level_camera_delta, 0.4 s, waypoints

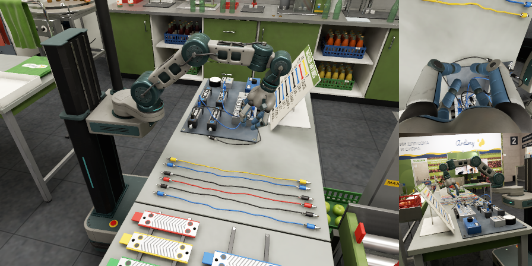R 193 610 916, -30 95 7, -50 -22 84, 35, tips 0 -27 157, 27 0 158, 0 27 157, -27 0 158. Base. Camera 1584, 0 59 81, 100 1 0

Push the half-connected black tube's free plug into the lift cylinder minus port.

R395530530517524541501t500501500i500500500m500500500r500500500 B500500500
